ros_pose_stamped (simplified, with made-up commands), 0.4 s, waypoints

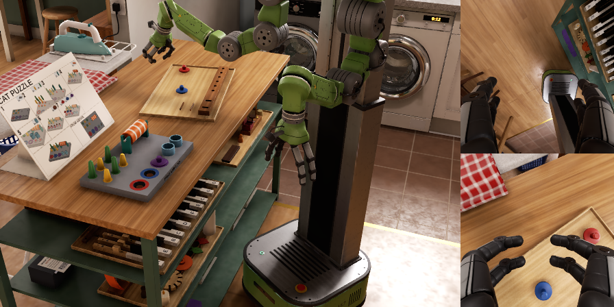R 283 -713 122, 6 -40 -91, -98 -18 1, 38, tips 18 -27 130, 18 27 131, -18 27 131, -18 -27 131. L 423 309 176, 0 0 -100, 0 -100 0, 126, tips 18 74 147, 18 -74 147, -18 -74 147, -18 74 147. Base. Camera 1307 1260 1016, -49 -69 -53, -82 58 1
right_pose: {position: {x: 0.2835, y: -0.7127, z: 0.1216}, orientation: {x: 0.753, y: -0.625, z: 0.155, w: 0.136}}
right_gripper: {position: 0.0381}
right_thumb: {thumb_x: 0.0184, thumb_y: -0.0272, thumb_z: 0.1303}
right_index: {index_x: 0.0184, index_y: 0.0269, index_z: 0.1307}
right_middle: {middle_x: -0.0184, middle_y: 0.0266, middle_z: 0.1306}
right_ring: {ring_x: -0.0184, ring_y: -0.0270, ring_z: 0.1307}
left_pose: {position: {x: 0.4234, y: 0.3086, z: 0.1758}, orientation: {x: -1.000, y: 0.000, z: 0.001, w: 0.001}}
left_gripper: {position: 0.1261}
left_thumb: {thumb_x: 0.0184, thumb_y: 0.0740, thumb_z: 0.1466}
left_index: {index_x: 0.0184, index_y: -0.0741, index_z: 0.1465}
left_middle: {middle_x: -0.0184, middle_y: -0.0741, middle_z: 0.1465}
left_ring: {ring_x: -0.0184, ring_y: 0.0741, ring_z: 0.1465}
base: {forward: 0.0000, left: 0.0000, turn_left: 0.000}

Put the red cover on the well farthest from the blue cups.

right_pose: {position: {x: 0.1379, y: -0.7762, z: 0.0822}, orientation: {x: 0.657, y: -0.716, z: 0.158, w: 0.177}}
right_gripper: {position: 0.0379}
right_thumb: {thumb_x: 0.0184, thumb_y: -0.0271, thumb_z: 0.1303}
right_index: {index_x: 0.0184, index_y: 0.0273, index_z: 0.1305}
right_middle: {middle_x: -0.0184, middle_y: 0.0265, middle_z: 0.1307}
right_ring: {ring_x: -0.0184, ring_y: -0.0269, ring_z: 0.1305}
left_pose: {position: {x: 0.4234, y: 0.3084, z: 0.1758}, orientation: {x: -1.000, y: 0.000, z: 0.000, w: 0.001}}
base: {forward: 0.0001, left: 0.0001, turn_left: 0.000}
